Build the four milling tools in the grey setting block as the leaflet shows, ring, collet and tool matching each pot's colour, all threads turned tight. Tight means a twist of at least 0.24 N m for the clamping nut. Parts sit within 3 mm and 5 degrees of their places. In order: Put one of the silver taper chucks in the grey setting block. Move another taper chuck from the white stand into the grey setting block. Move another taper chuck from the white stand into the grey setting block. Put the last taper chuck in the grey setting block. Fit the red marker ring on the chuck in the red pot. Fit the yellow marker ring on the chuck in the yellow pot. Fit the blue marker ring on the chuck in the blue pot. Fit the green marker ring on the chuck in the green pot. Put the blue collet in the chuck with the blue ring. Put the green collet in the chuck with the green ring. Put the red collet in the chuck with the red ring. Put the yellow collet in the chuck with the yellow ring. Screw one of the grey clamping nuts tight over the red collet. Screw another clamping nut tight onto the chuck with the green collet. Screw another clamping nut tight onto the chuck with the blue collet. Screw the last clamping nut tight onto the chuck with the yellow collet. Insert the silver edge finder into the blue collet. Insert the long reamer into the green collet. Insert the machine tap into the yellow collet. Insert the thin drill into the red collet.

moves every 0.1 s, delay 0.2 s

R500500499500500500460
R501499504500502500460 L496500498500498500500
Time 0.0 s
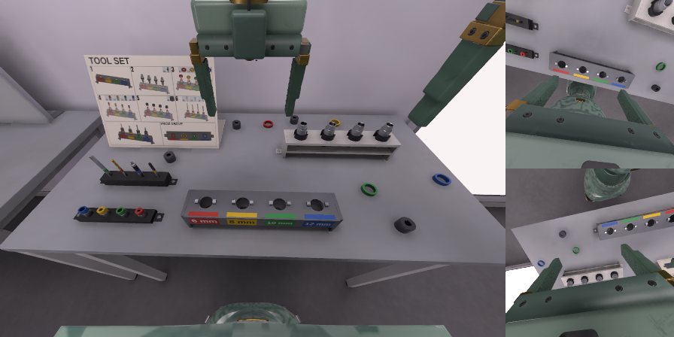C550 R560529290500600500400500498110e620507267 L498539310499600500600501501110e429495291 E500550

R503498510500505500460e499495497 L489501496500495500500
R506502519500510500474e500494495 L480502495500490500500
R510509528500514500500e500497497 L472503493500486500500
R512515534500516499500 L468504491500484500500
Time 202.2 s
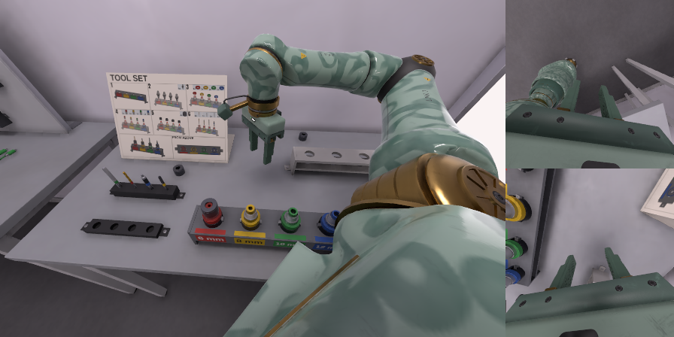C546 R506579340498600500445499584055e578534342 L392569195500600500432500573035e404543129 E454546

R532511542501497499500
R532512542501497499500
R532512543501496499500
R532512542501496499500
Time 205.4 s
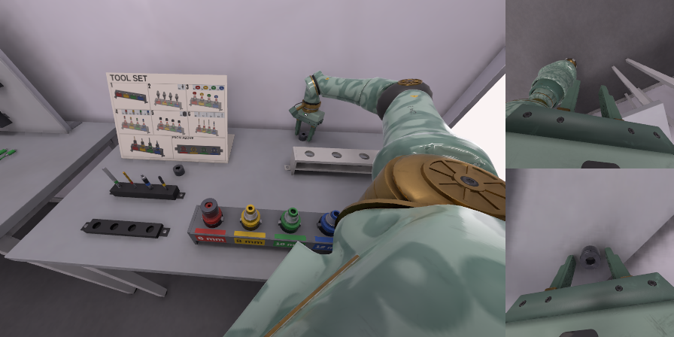C546 R553611406499600500432499573055e581543341 L392569195500600500432500573035e404543129 E454546

R501500500501500500460
R501500500501500500460
R500500499500500500465
hold
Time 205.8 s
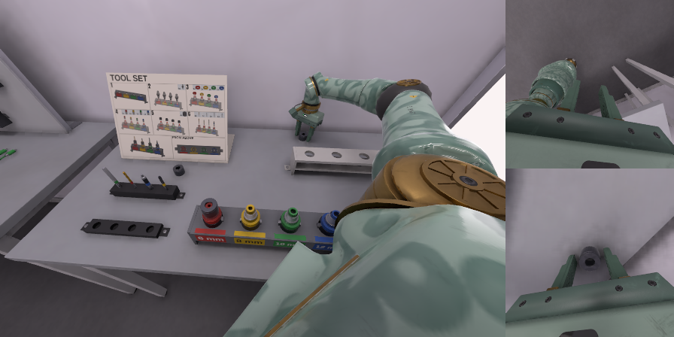C546 R553612407499600501432499573035e581543341 L392569195500600500432500573035e404543129 E454546

hold
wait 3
R498491498
R495483494
R486479484
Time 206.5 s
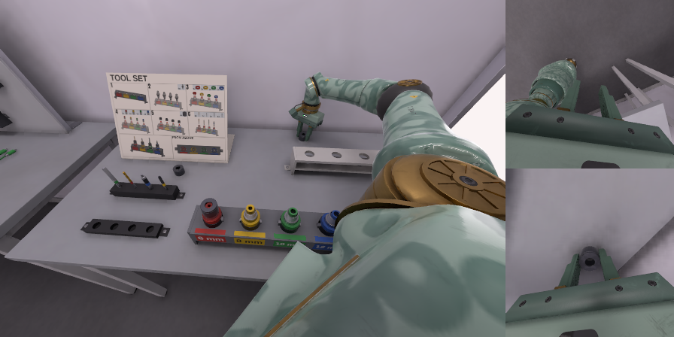C546 R553611406499600501432499573034e581543341 L392569195500600500432500573035e404543130 E454546

R476478474
R470478468
R467480465
R466482463
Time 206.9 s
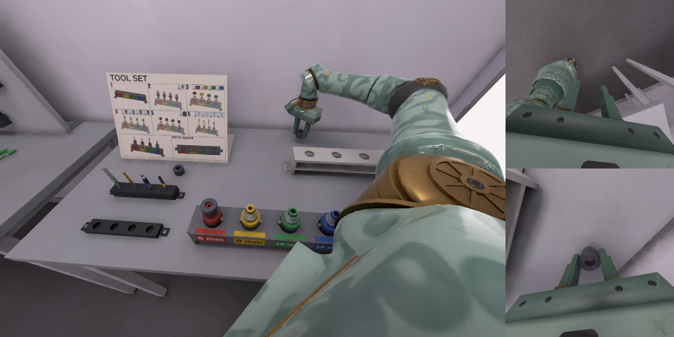C546 R546603398499600501431498573034e585541338 L392569195500600500432500573035e404543130 E454546

R466484462
R465484462
R464484462
R465485462
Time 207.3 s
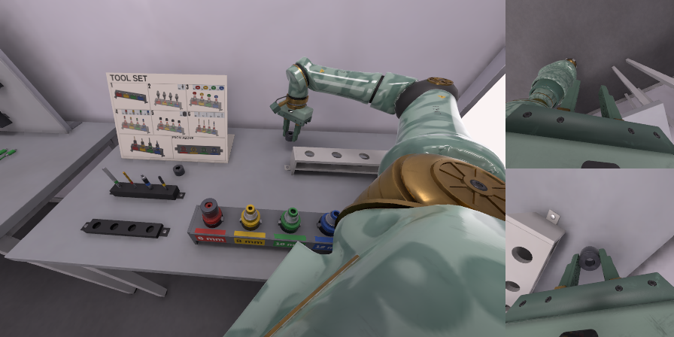C546 R532595382499600501431499573034e588541336 L392569195500600500432500573035e404543130 E454546

R464486461
R464486461
R464486461e483492511
R465487461
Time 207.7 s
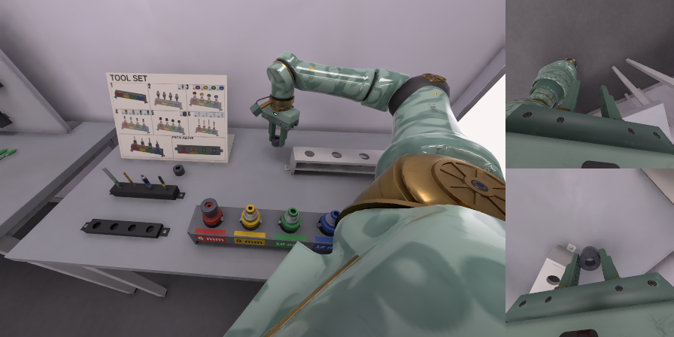C546 R517589366500600501431499573034e585540338 L392569195500600500432500573035e404543130 E454546

R464487460
R464488460
R464488461499500501500
R464488461
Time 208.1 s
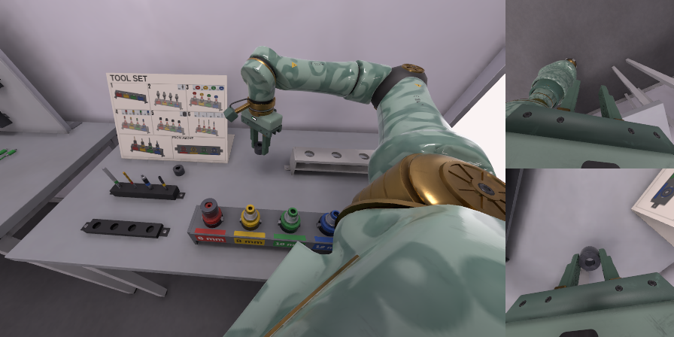C546 R504584352500600501431499573034e575537343 L392569195500600500432500573035e404543130 E454546

R464488461
R464489460e456491509
R464489460e453490506
R464489460
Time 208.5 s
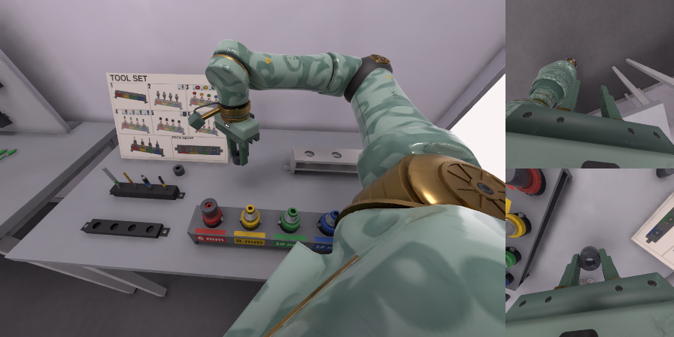C546 R487579333500600501431499573034e560534348 L392569195500600500432500573035e404543129 E454546

R464489460
R464490460
R464491460
R464491460
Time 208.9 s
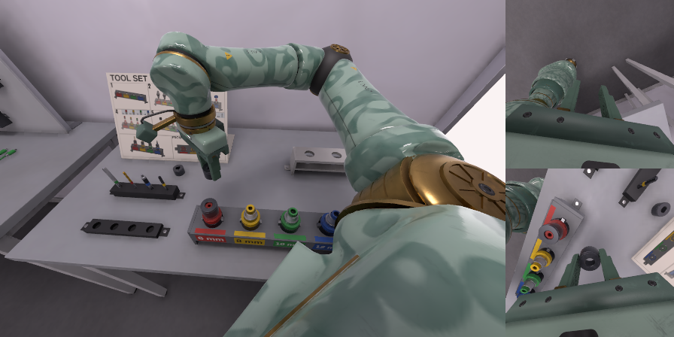C546 R473575316500600501431499573034e539530349 L392569195500600500432500573035e404543130 E454546

R464491460
R464492460
R464493460
R464494460
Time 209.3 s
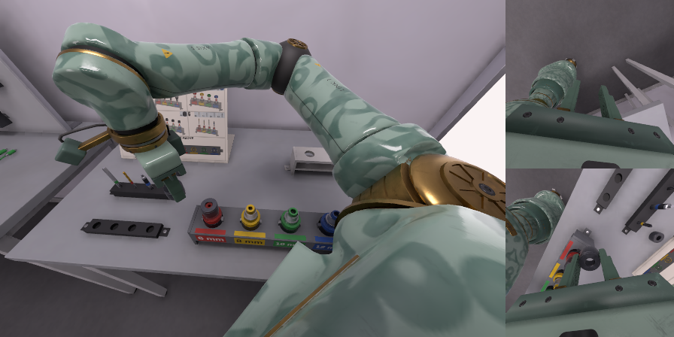C546 R458571300500600501431500573034e517527344 L392569195500600500432500573035e404543130 E454546

R464495460
R467497463
R471500467
R479505476
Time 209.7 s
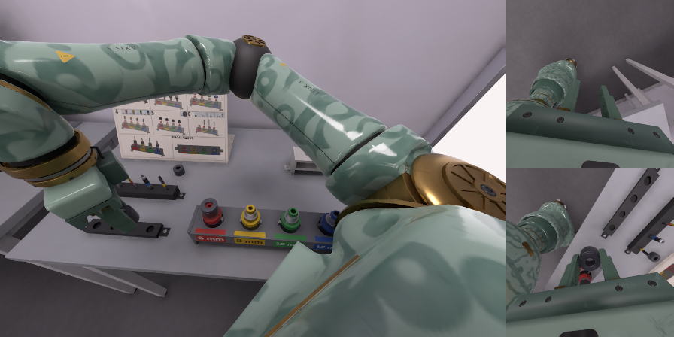C546 R443569283500600501431500573034e497524333 L392569195500600500432500573035e404543130 E454546

R487507485
R493505493
hold
R500500499
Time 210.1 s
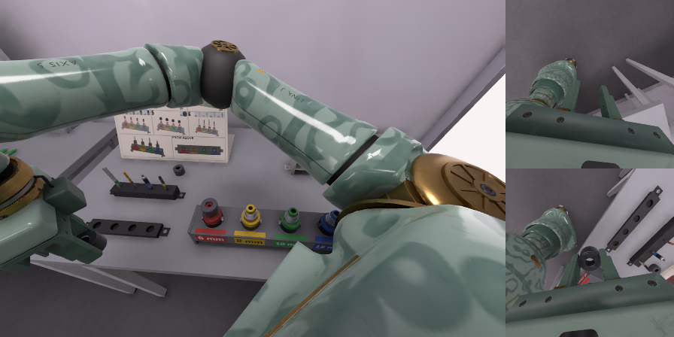C546 R435571274500600501431500573034e487525324 L392569195500600500432500573035e404543130 E454546

hold
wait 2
B500500498
B498500490
B496500480
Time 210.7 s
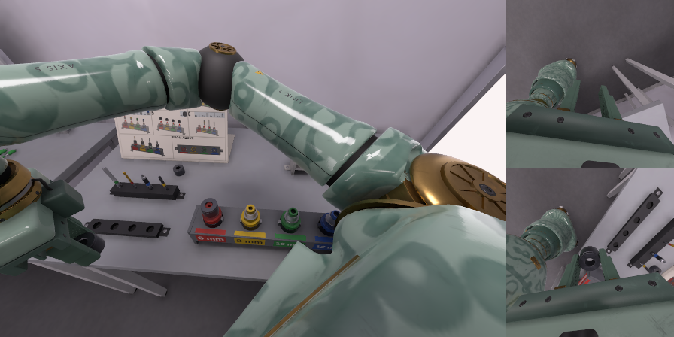C546 R435571274500600500431500573034e486525323 L392569195500600500432500573035e404543130 E454546

B494499469
B492499459
B490499449
B489499441
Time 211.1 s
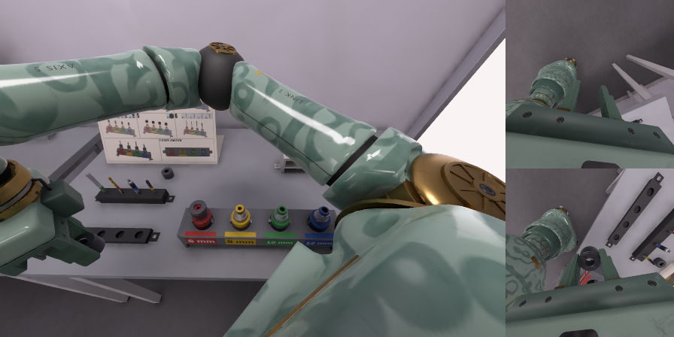C546 R435571274500600500431500573034e486525324 L392569195500600500432500573035e404543130 E454546

B488499434
R501499500 B486500427
B485500423
B485499421
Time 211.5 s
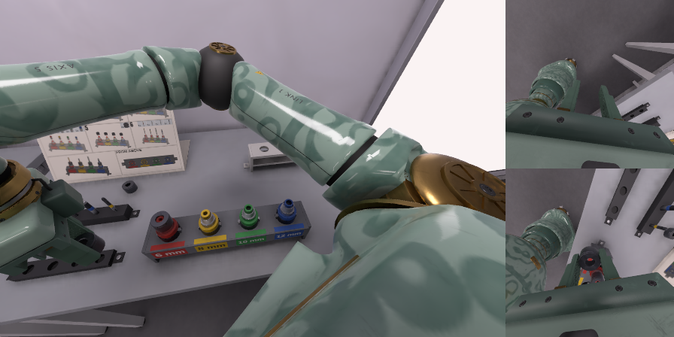C546 R435571274500600500431500573034e483525323 L392569195500600500432500573035e406543127 E454546

B484499419
B484499419
B485499422
B486499425
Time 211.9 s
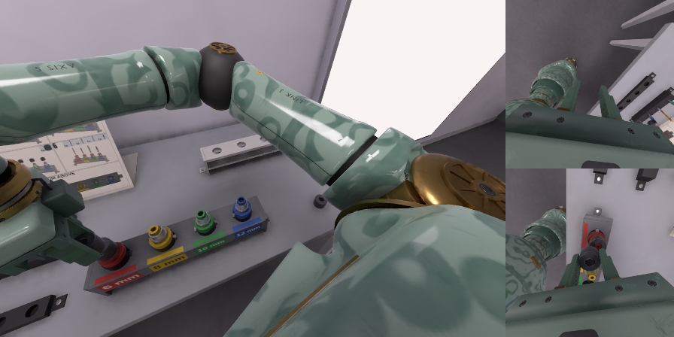C546 R435571274500600500431500573034e482525323 L392569195500600500432500573035e406543126 E454546

B487499429
B487499434
B489499443
B491500452
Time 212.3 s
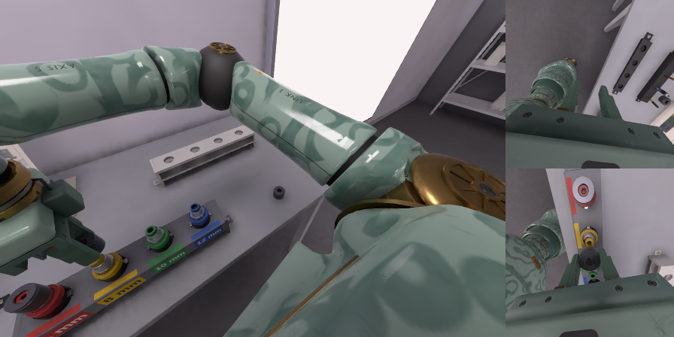C546 R435571274500600500431500573034e483525323 L392569195500600500432500573035e406543127 E454546

B492500461
B494499471
B497499482
B499500492
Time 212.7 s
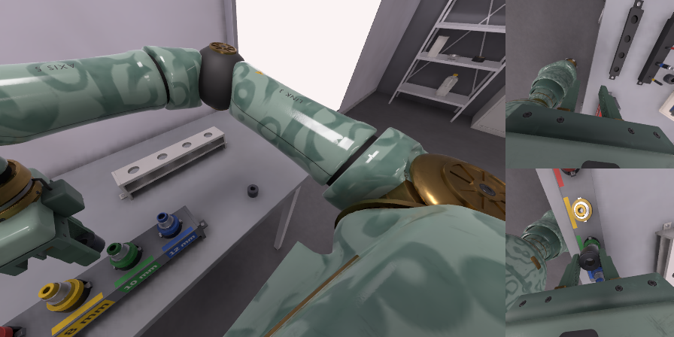C546 R435571274500600500431500573034e486525323 L392569195500600500432500573035e404543130 E454546

hold
hold
hold
hold
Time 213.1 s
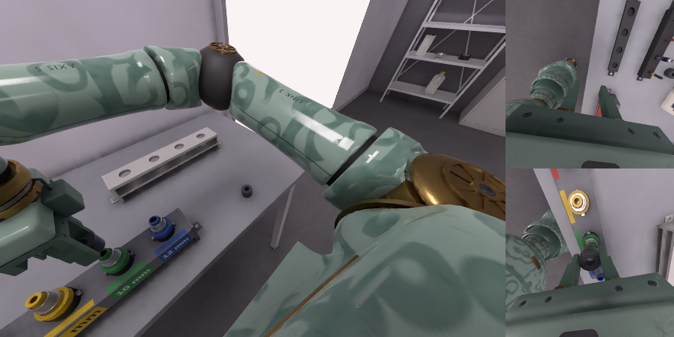C546 R435571274500600500431500573034e487525324 L392569195500600500432500573035e404543130 E454546

hold
hold
R501499500500497500500
R501498500501494501500
R501498501502490502500
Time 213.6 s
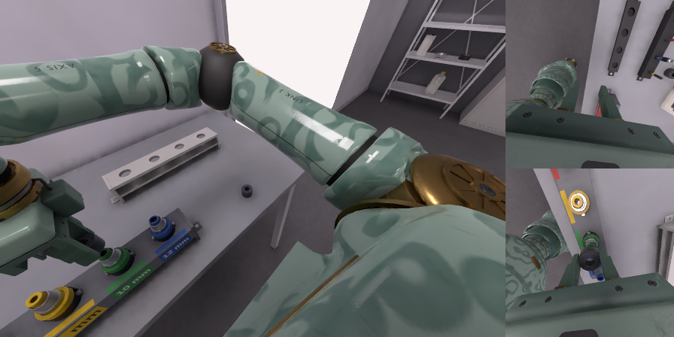C546 R435571274500600500431500573034e486525323 L392569195500600500432500573035e404543130 E454546

R501498501502486502500
R501499501502484502500
R501501501502483503500
R501502501502483503500
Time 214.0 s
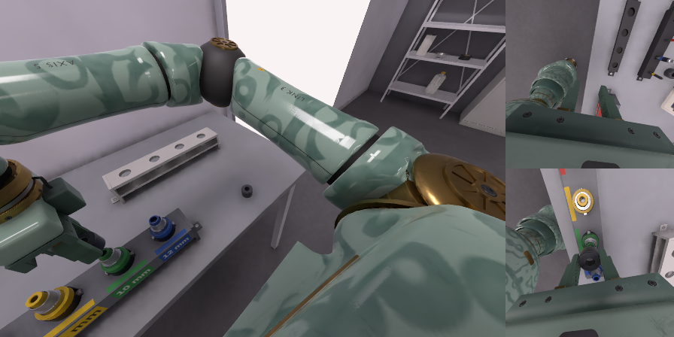C546 R435571274497600502422497562034e487523324 L392569195500600500432500573035e404543130 E454546

R501501501501483503500
R500501500501483503500
R500502500501484503500
R500502499501485503500
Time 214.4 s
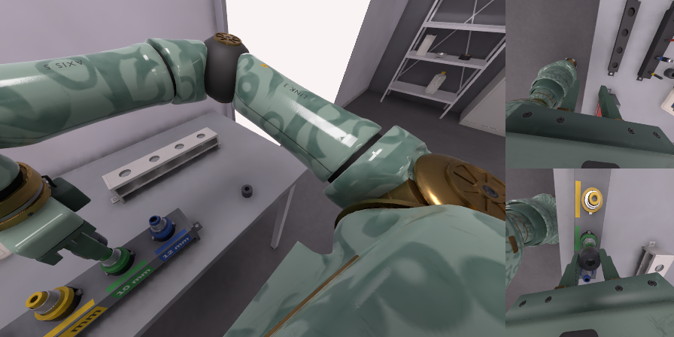C546 R435572275492600504409492540034e488522325 L392569195500600500432500573035e404543130 E454546

R500502499501486502500
R500501500501489502500
R500500500500493501500
R500500500500496501500
